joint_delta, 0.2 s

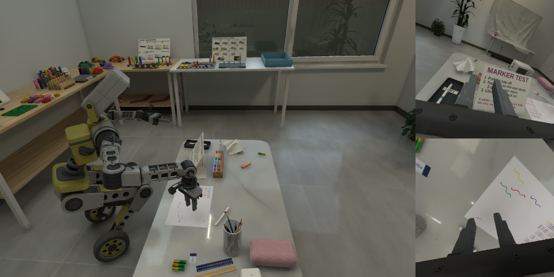R joints 66 104 -75 93 95 -82 156, 282 -584 116, 0 0 -100, -25 97 0, 33. L joints 45 58 -55 130 20 -27 59, 479 84 246, 74 -67 -12, -65 -75 15, 28. Torso joints 36. Base. Camera -58 -1329 919, 45 75 -49, 85 -53 -4

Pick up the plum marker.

R500501500501500501500500 L500499500500499499500500 B500500544
